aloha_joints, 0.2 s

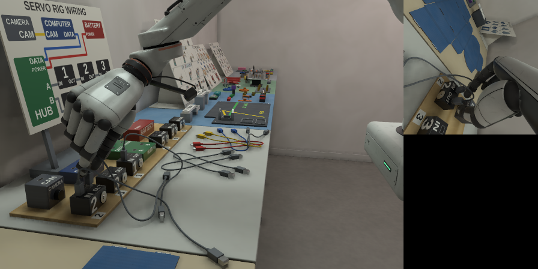R joints -6 41 91 -95 -45 43, 761 205 94, 48 5 -88, 4 100 8, 3, tips 30 46 177, 30 88 178, 8 53 98, -14 52 85, -30 52 80. Torso joints 584. Base. Camera 396 795 344, 21 -94 -28, -98 -22 1
[-0.096, 0.708, 1.590, -1.652, -0.784, 0.756, 0.02, 0.030, 0.046, 0.177, 0.030, 0.088, 0.178, 0.008, 0.053, 0.098, -0.014, 0.052, 0.085, -0.030, 0.052, 0.080, 0.584, 0.000, 0.000, 0.000]

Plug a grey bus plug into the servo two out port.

[-0.108, 0.706, 1.566, -1.743, -0.782, 0.808, 0.03, 0.030, 0.046, 0.177, 0.030, 0.088, 0.178, 0.008, 0.053, 0.098, -0.014, 0.051, 0.086, -0.029, 0.052, 0.079, 0.584, 0.000, 0.000, 0.000]
